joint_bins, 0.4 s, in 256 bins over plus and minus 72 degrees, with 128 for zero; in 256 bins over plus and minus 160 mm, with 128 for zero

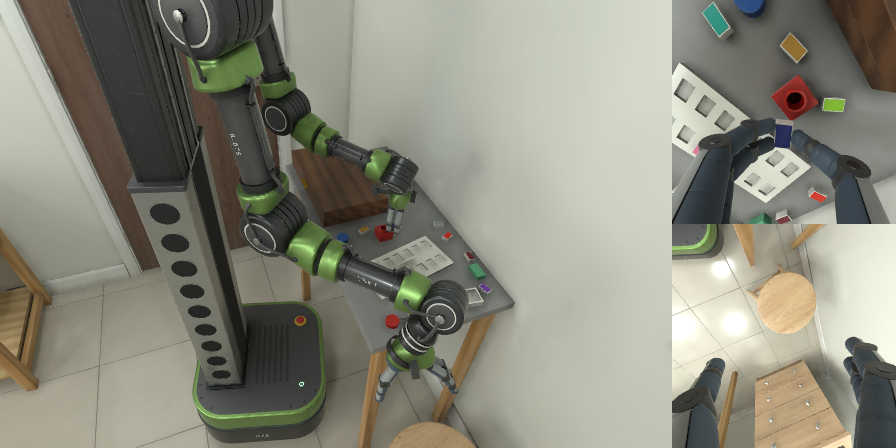R joints 31 3 85 -22 -108 -31, 399 -466 888, 20 -16 -97, 98 2 20, 126, tips 0 -75 146, 12 74 147, -12 74 147. L joints -35 7 76 -38 -90 -80, 455 38 867, -2 -3 -100, 45 89 -3, 15, tips 0 15 145, 12 -16 146, -12 -16 146. Torso joints 795. Base. Camera 192 -831 1700, 7 73 -68, 100 -8 2

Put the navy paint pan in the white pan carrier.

128 128 128 128 128 128 255 128 128 128 128 128 128 128 128 128 109 131 127 128 139 110 0 128 128 128 128 128 128 128 128 128 128 128 128 128
